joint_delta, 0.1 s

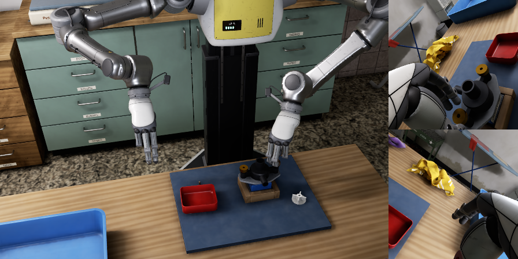R joints 35 82 -37 110 -117 58 -139, 576 -378 224, 0 0 -100, 100 0 0, 104, tips 9 -10 133, 26 112 135, 7 113 135, -11 43 72. L joints 93 40 -119 113 24 -40 101, 598 4 146, 0 1 -100, -84 55 0, 31, tips 15 -27 134, 26 -74 135, 7 -74 135, -11 -43 71. Torso joints 741. Base. Camera 1642 -366 1061, -80 9 -59, 13 99 -3

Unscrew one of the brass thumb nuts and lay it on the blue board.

R500500500501500500500500t500500500i500500500r500500500 L483496500488483506508501t500500500i499499499m500500500r500500500 B500500500
